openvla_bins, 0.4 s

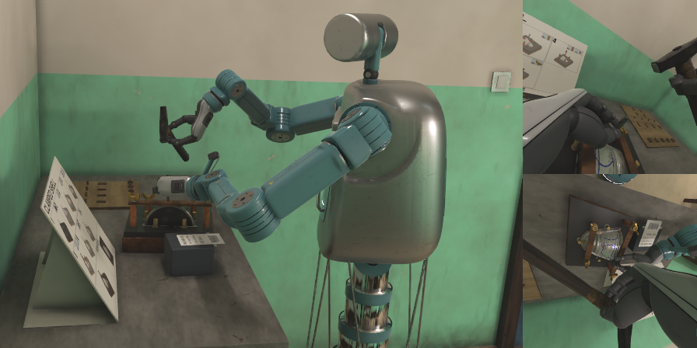R -260 -116 1899, -96 17 23, 7 92 -38, 11, tips 12 35 123, 19 61 124, 5 62 124. L -259 36 1859, -24 10 97, 97 -1 24, 2, tips 16 -39 124, 23 -57 126, 4 -57 126. Base. Camera 1535, 6 -96 -26

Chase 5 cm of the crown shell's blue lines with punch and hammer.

119 126 127 129 127 121 0 132 127 129 128 128 128 128 127 128 121 128 127 128 126 116 0 128 128 128 128 128 128 128 128 128 128 128 128
